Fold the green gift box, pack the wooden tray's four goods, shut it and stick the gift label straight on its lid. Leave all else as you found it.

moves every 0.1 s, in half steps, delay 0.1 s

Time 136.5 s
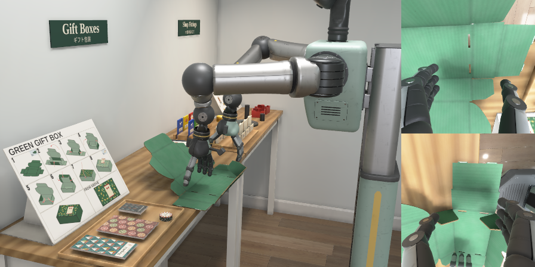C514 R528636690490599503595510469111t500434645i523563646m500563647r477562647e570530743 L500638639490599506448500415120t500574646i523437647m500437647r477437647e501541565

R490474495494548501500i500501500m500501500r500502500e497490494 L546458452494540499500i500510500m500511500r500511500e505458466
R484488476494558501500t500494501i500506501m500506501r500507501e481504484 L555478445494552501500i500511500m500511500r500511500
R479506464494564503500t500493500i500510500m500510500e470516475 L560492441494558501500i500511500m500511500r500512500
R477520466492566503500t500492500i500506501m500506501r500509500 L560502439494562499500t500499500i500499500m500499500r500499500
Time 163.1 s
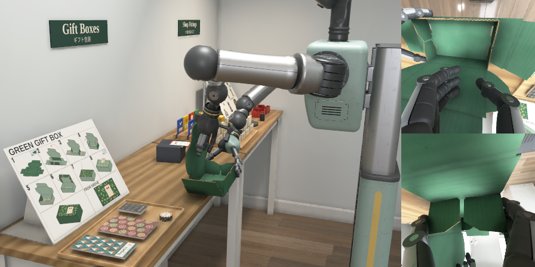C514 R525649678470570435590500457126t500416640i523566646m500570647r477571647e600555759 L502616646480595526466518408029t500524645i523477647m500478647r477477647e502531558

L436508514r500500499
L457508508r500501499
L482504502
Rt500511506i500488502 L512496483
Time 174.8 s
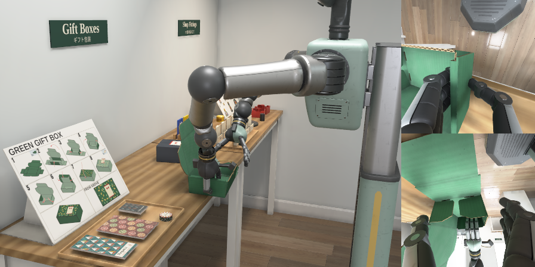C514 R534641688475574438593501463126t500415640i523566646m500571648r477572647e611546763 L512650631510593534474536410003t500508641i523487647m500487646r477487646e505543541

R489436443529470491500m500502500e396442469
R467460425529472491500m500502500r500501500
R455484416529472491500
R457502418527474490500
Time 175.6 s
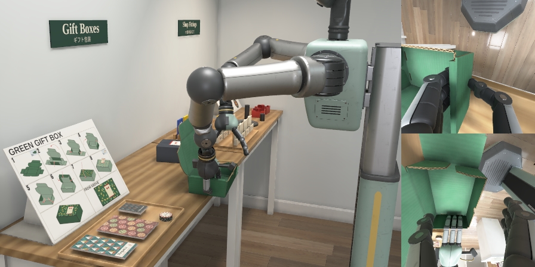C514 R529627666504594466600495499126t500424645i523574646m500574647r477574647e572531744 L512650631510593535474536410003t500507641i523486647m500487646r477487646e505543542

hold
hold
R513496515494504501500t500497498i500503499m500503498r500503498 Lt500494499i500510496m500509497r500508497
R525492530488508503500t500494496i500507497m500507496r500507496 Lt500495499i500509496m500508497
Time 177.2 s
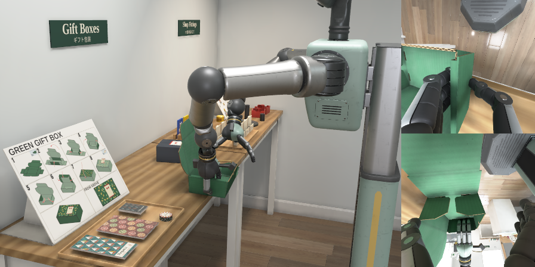C514 R533641685487579440597499477126t500405632i523594634m500594634r477593634e601545761 L512651631510594534474535410004t500509642i523487646m500487646r477487646e505543542

R466528493486510503500
R465524487488510503500
R474520478492506503500
R487516471t500503502i500498501m500498501r500498501
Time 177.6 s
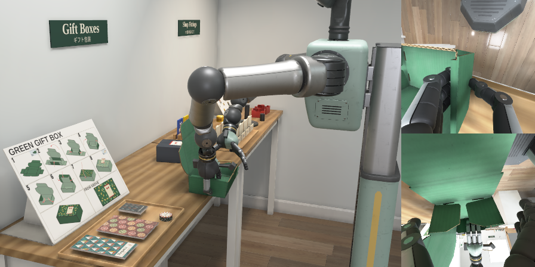C514 R526647684480572433595498470126t500405632i523594634m500594634r477593634e599552759 L512651631510594534474535410004t500509642i523487646m500487646r477487646e505543542

R492508473i500499501m500499501r500499501
R494502481t500506504i500498502m500498502r500497502 Lt500498500i500506498m500505498r500504499
R497500490t500503502i500497502m500497502r500497502 L502506498t500499500i500502500m500502500r500501500
R498500498t500504503i500496503m500496503r500496503 L502502498t500501500i500499500m500499500r500499500
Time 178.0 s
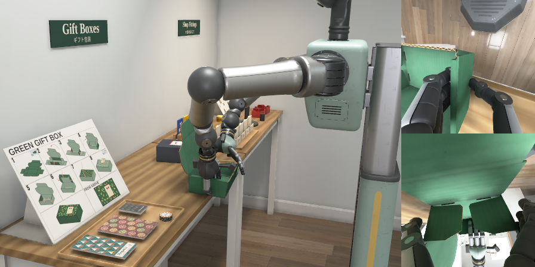C514 R523650679479571432595499469126t500407633i523593635m500593635r477592635e595555757 L512651631510594534474535410004t500509642i523487646m500487646r477487646e505543542

Rt500503503r500495504
Rt500503503i500495504m500499501 Lt500501500m500499500r500499500
Rt500500499i500499501m500498501r500499500 Lt500501500i500499500
Rt500503501i500498501m500497502r500498501 Lt500501500m500499500r500499500
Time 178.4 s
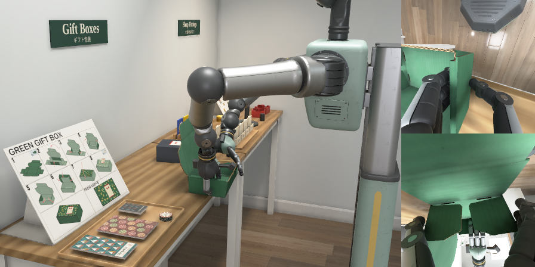C514 R523650679479570432595498469126t500411636i523589638m500590637r477588638e595555757 L512651631510594534474535410008t500510642i523485647m500485647r477486646e505544542

Rt500506503i500497501m500495503r500497501 Lt500501500
Rt500508505i500495502m500494503r500496502 Lt500501500i500500499m500500499
Rt500508505m500495503r500495503
Rt500507504i500496502m500495502r500495503 Li500501499
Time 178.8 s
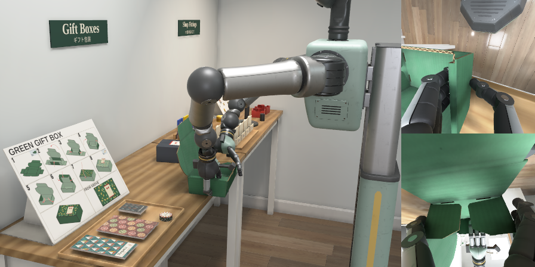C514 R523650679479570432595499469126t500414638i523585639m500586639r477586639e595555757 L512651631510594534474535410010t500512642i523483647m500484647r477484646e505544542

Rt500507503i500496502m500496502r500494503 L502498498498500502500
Rt500507503m500496502 L502492500488498503500
R502500498r500495503 L502486504477498506500i500502500m500501500
Ri500499501 L501484508471498507500m500502500
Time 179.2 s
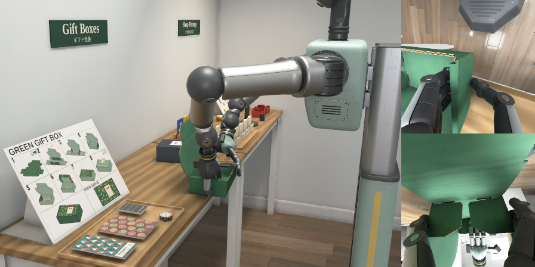C514 R523650679479571432595499469126t500418640i523581642m500582641r477583640e595555757 L512650630509595530474531409011t500512642i523483646m500484646r477484646e504543544

Rt500504502i500499501 L499484508469498509500e486470591
L499482506469498509500t500498499e490468593
Ri500499501r500496502 L502484504473498508500t500497498i500502499
Rt500504502i500499501 L502490502482498504500t500496498
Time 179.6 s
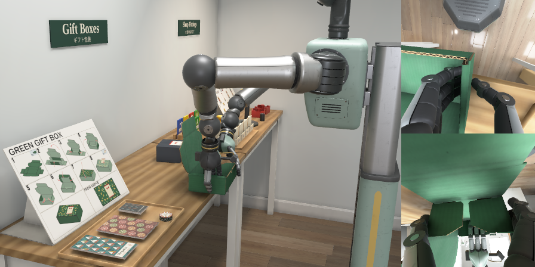C514 R523649679479570432595498469126t500419641i523579642m500581641r477582641e595554757 L512647632503600509474509404012t500514643i523484646m500484646r477484646e501536562

Rm500498501r500495502 Li500500499
Ri500498501 Lt500495498i500500501m500501499
Lt500494498
Rt500505503r500497502
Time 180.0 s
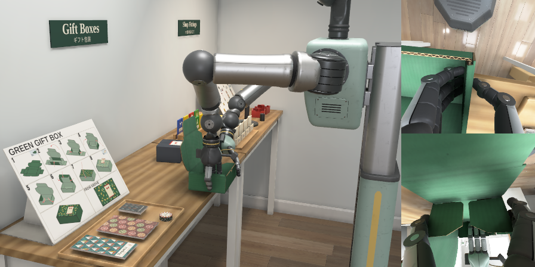C514 R523650679479570432595498469126t500419641i523578643m500580642r477581641e595554757 L512646632501600501475501403012t500514643i523484646m500485646r477484646e501535569

Rm500499501 Lt500494498
Lt500503502i500502500m500499501r500499501
Rt500506503i500498501m500497502r500494503 L500502502502502502500t500505502i500506499r500499500
Rt500506503m500496502 L498506502500504502500i500503500
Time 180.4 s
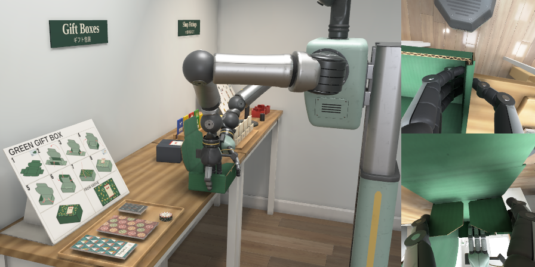C514 R523649679479570432595498469126t500420642i523577644m500580642r477582642e595554757 L512646632501600501475501403012t500514643i523484647m500484646r477484646e501535569

Rt500506503i500497501r500494503 L500508498t500492497i500505498m500504498r500505498
Rt500508504i500496502m500496503r500493504 L500508498t500481492i500508497m500509497r500510497
Rt500508504 L500510498t500474487i500512494m500513495r500513495
Rt500509504i500497502m500496502r500493503 L502510500498500500500t500478489i500510496r500510497
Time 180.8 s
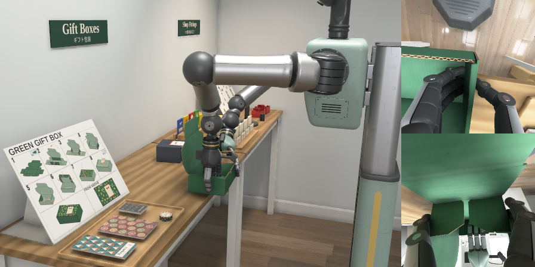C514 R523649679479570432595499469126t500421643i523575645m500577644r477578643e595554757 L512648632500600500473500404011t500515644i523487647m500487645r477487645e501536570

Rt500510504i500496502m500494502r500493503 L504508504496500502500t500480490i500509496m500508497r500508497
Rm500494503r500492504 L504508504496500502500t500481490i500509497
Ri500495502m500496502r500494503 L502510504496500502500
L502512504494500501500
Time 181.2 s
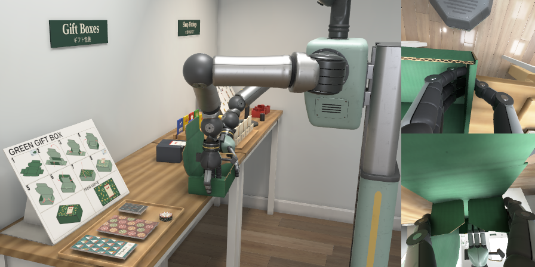C514 R523649679479570432595499469126t500422643i523573647m500576645r477577644e595554757 L512650632499600497474497404004t500512643i523490645m500490644r477490644e501537572

L502514504i500508497r500507498
L502516502496500500500i500510496r500508497
L502516502
Ri500495502m500497501
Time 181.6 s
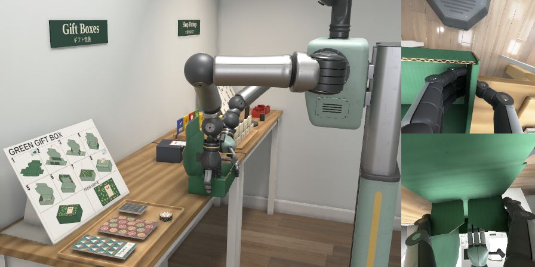C514 R523649679479571432595499469126t500422643i523572647m500576645r477577645e595554757 L512651632498600494474494404004t500512642i523491645m500490644r477491644e502538576

L502516502
Ri500494502m500498501
Rt500507503i500495502r500496502
R500502496500500500500t500502501i500498500m500499500r500499500 L502516500
Rt500499500i500501500m500499500r500501500
Rm500501500 L500516500
Rt500500499i500501500m500501500r500501500
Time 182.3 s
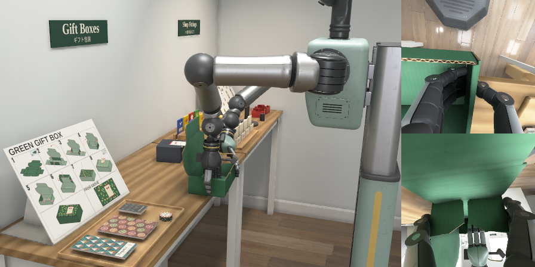C514 R523650679479571432595498469126t500419642i523573647m500576645r477579644e595554757 L512651632498600494474493404004t500512642i523491645m500491644r477491644e502538576

R500500496t500500499i500501499m500502499r500500499
Rt500498498i500503498m500503498r500502498
hold
Rt500498499m500501499
Ri500501500m500499500r500500501
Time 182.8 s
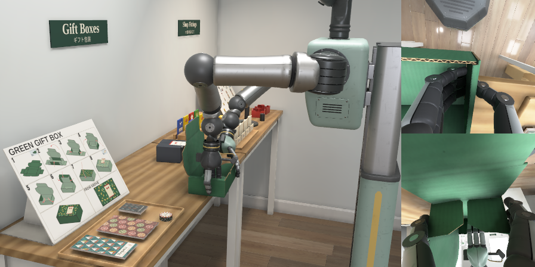C514 R523650679479571432595498469126t500418640i523575646m500580643r477581642e594555757 L512651632499600494474493404004t500512642i523491645m500491644r477491644e502538576

Rt500500501i500504498m500499500r500499501 L502516500498500502500
Ri500504498m500501500 L502516500490500503500
Ri500504498 L500516502480500504500
L500514504475500506500
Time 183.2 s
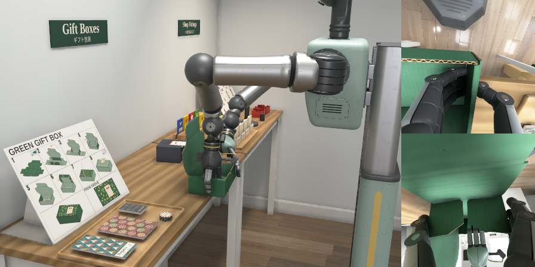C514 R523650679479571432595499469126t500417641i523579644m500580643r477581643e594555757 L512651632497599489474488404004t500512642i523491645m500491644r477491644e502538579

L500514504477500508500
L500514502477500506500e522508572
L500514500479500506500e523500574
Rt500501500 L500512500486502505500
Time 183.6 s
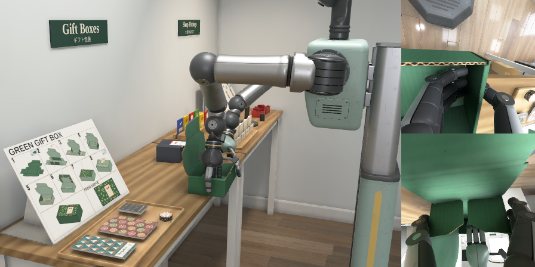C514 R523650679479570432595499469126t500417641i523580643m500580643r477581643e595555757 L512651633493596472475471408004t500514643i523492644m500492643r477492643e505538593

hold
L498512498500500500500
hold
hold
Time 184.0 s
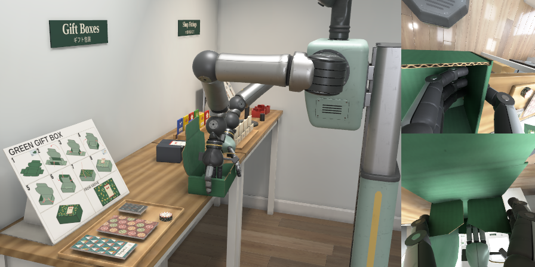C514 R523650679479570432595499469126t500418641i523580643m500580643r477581643e595555757 L512651633491594468475467409005t500514644i523492644m500492643r477492643e507537599

hold
L499512494512500497500
L499512492527500492500
L499512492533500491500
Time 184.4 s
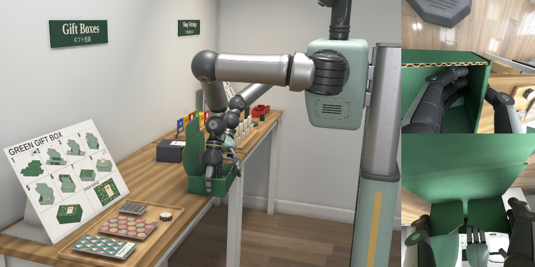C514 R523650679479570432595499469126t500418641i523580643m500580643r477581643e595555757 L512651633493596474474473407004t500514643i523492644m500492643r477492643e506537596

Rt500498499i500503499m500502499r500502499 L499512492533500491500
R500498502i500503498m500502498 L501512492533500491500
R501496506t500497499 L501514492533500491500
R505492514t500497498i500502498m500503498r500503498 L503514492533500491500
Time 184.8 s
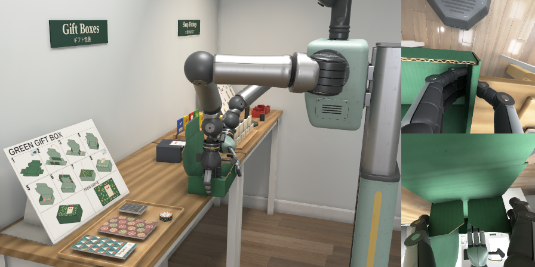C514 R523650679479570432595499469126t500417640i523582642m500582642r477582642e595555757 L512651632499600498473498404004t500512642i523491645m500491644r477491644e502536576

R510488523 L503514494533500491500e502516412
R517482538i500502499 L503514494533500491500e508520410
R528474545502498500500t500503502i500499501m500499501r500497502 L504514496531500491500
R547458530512490497500t500507504i500495503m500495503r500494503 L504514498519500494500
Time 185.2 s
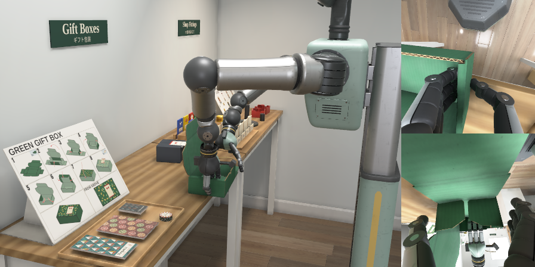C514 R526646686479571433595499469126t500415639i523584641m500584641r477584641e599552759 L511651631505597522474523406003t500510641i523490645m500489645r477489645e502538555

R561444510523482494500t500509506r500494503e519442512 L504512500
R549430486527478492500t500504503i500495503m500495503r500494503
R525424468529478493500t500504502i500496503m500495503
R495436443531478493500t500504502i500496503r500497502
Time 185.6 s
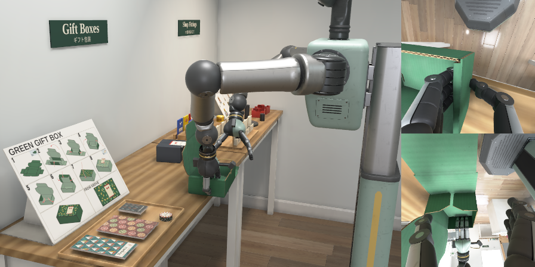C514 R536634687489581443598499481126t500421643i523579644m500579644r477578644e604542762 L511651631507596527474528407003t500510641i523489646m500489645r477489645e503540549

R475456423529478493500i500495502m500496502r500497502
R466482409529476493500t500504502r500499501
R466502413527478494500t500499499m500499500e367472412 Lt500484493
R481506444516486497500t500501500m500499500r500499500e417482436
